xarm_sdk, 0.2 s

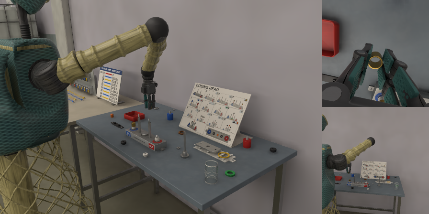R 695 -124 130, 1 0 -100, -7 -100 0, 22. Base. Camera -377 -1515 668, 61 73 -30, 76 -65 -4
arm.set_servo_cartesian([694.6, -123.7, 129.7, 179.9, -0.5, -4.0])
arm.set_gripper_position(167)
base.move(0.0, 0.0, 0.0)

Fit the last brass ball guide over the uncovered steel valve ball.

arm.set_servo_cartesian([665.0, -169.3, 141.4, 179.6, -0.1, -4.0])
arm.set_gripper_position(146)
